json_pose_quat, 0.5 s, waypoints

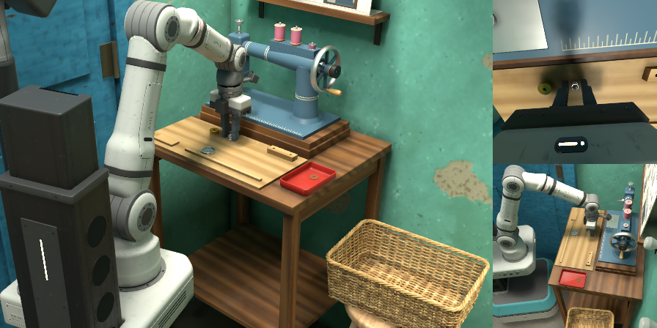R 537 -40 22, 1 0 -100, -30 -95 0, 24. Base. Camera -974 -716 793, 82 34 -46, 39 -92 1
{"arm": {"position": [0.537, -0.040, 0.022], "rotation": [0.001, -0.989, 0.150, -0.004], "gripper": 0.024}, "base": [0.000, 0.000, 0.000]}

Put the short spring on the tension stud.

{"arm": {"gripper": 0.012}}
